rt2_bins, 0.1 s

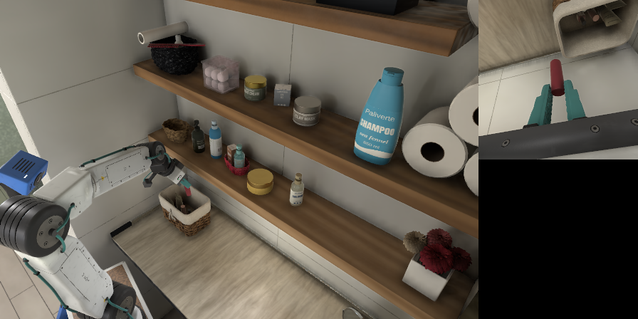R 624 187 322, 51 9 -86, -17 98 1, 19. Camera 261 -733 1137, 44 67 -59, 83 -56 -2

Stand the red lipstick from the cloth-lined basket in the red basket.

0 127 117 143 128 130 130 216
